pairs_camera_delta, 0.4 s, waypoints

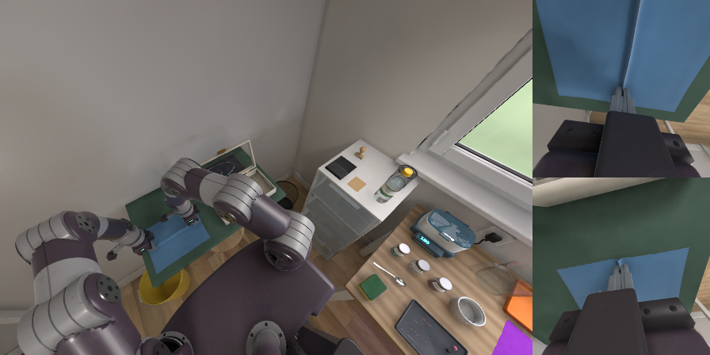R -348 215 868, 0 58 81, 61 65 -46, 2. L -509 313 797, 0 59 81, 60 64 -47, 2. Base. Camera 843, 0 -59 -81

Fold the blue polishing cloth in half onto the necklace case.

R: position x=+1 y=-5 z=-8 rotation rx=-0.2 ry=+0.1 rz=-0.1 grip=+1 | L: position x=+1 y=-5 z=-9 rotation rx=-0.1 ry=+0.1 rz=+0.0 grip=+1 | base forward=+0 left=+0 turn_left=+0.0
